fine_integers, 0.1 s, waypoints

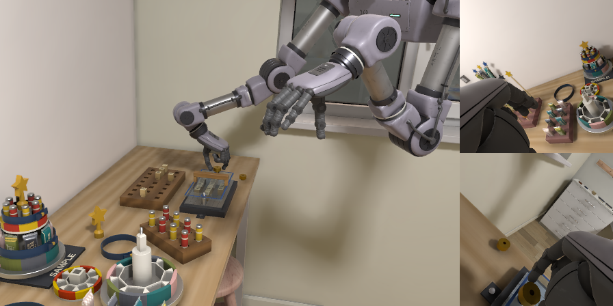R 370 -369 74, -5 0 -100, -95 32 5, 17, tips 15 24 124, 22 69 125, 5 44 74, -11 40 66, -27 38 59. L 439 260 394, 17 0 -99, -99 0 -17, 96, tips 15 12 123, 26 -105 124, 5 -106 125, -16 -106 122, -40 -102 103. Base. Camera 835 960 620, -34 -88 -33, -94 34 5
37015,-36924,7426,18100,-25167,-444,1744,1476,2370,12391,2240,6856,12544,500,4370,7400,-1133,4032,6596,-2709,3779,5915,43928,26014,39399,-21349,21301,-1824,9600,1502,1199,12309,2592,-10543,12444,500,-10619,12530,-1612,-10634,12168,-3972,-10202,10318,0,0,0

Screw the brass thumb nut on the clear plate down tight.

37001,-37028,7433,17598,-25524,-451,1326,1476,2720,12391,2190,6506,12544,500,4375,7369,-1166,4009,6427,-2727,3771,5872,43943,26005,39407,-21379,21351,-1727,9600,1500,1196,12309,2592,-10541,12444,500,-10618,12530,-1612,-10634,12168,-3972,-10202,10319,40,18,0
